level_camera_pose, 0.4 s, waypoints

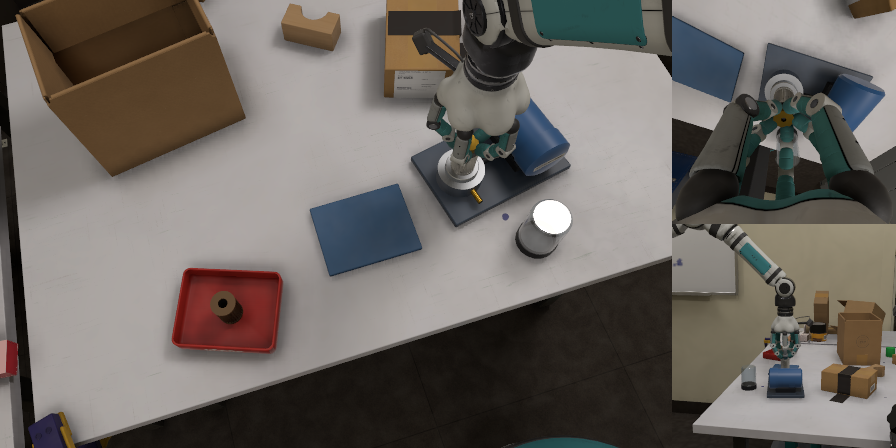R 138 676 398, 0 100 -1, 98 0 -19, 19, tips 0 -18 147, 15 -9 145, 12 12 146, -7 16 146, -17 -3 146. Camera 791, -6 92 39, 100 6 0
R534669349500600499598500481019t500500500i500500500m500500500r500500500l500500500

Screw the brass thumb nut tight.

R534669349500600500598500480021t500499500i501500500m501500500r499501500l499500500
